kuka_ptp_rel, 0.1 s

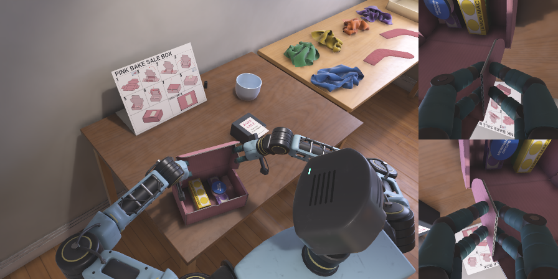R joints 53 46 -60 108 52 -65 -39, 560 -118 190, 52 32 -80, -17 95 27, 0, tips 19 -6 130, 19 8 131, -19 8 131, -19 -7 130. L joints 71 49 -82 109 56 -56 -28, 559 109 191, 52 -31 -79, 15 95 -27, 0, tips 18 7 130, 19 -7 131, -19 -8 131, -19 7 131. Torso joints 735. Base. Camera -85 322 1093, 61 -30 -73, -37 -93 7

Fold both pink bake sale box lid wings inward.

R: PTP_REL {A1 -3.16, A2 1.46, A3 -0.54, A4 2.79, A5 -7.44, A6 2.76, A7 3.39}
L: PTP_REL {A1 -2.97, A2 1.20, A3 -0.70, A4 2.95, A5 -9.55, A6 0.73, A7 4.68}
L: GRIP(0.2)
